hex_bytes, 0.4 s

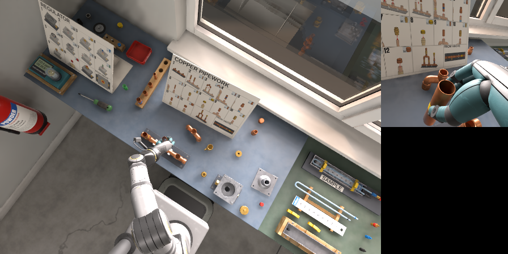R -99 1025 143, -9 89 45, 98 0 19, 17, tips 13 24 104, 18 54 105, 3 53 105. Base. Camera 1176, 2 98 19, 100 -2 0

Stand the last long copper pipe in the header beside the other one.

791739808800800800FB6800800800800800800800800800800800800
